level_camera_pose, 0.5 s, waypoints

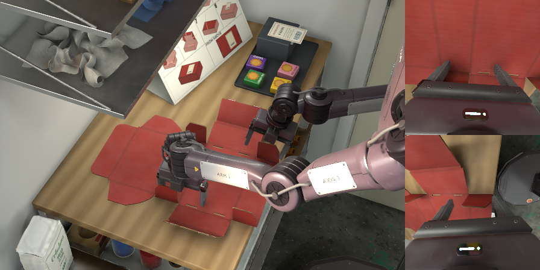R 173 1260 1046, -19 98 6, 92 20 -33, 92. L -55 1300 912, 0 100 0, 94 0 -34, 105. Base. Camera 2135, 0 76 66, 100 0 0
R543815512481598506592520467092 L486825478500600500594500466105 B500500500

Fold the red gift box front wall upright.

R539812513480598507592521467092 L488830477500600500594500467105
